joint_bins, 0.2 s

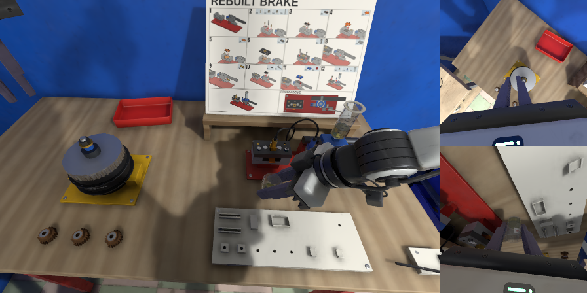R joints -61 133 38 130 -119 27 41, 414 -118 41, 32 43 -85, -80 60 0, 41. L joints 146 53 -125 103 -73 95 -95, 453 343 286, 18 19 -97, 71 -70 -1, 17. Torso joints 333. Base. Head 0 48. Camera 149 0 481, 67 0 -74, 0 -100 0

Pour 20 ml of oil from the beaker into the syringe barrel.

124 128 128 126 124 128 129 75 128 128 128 128 128 128 128 33 128 128 128 128 128 128
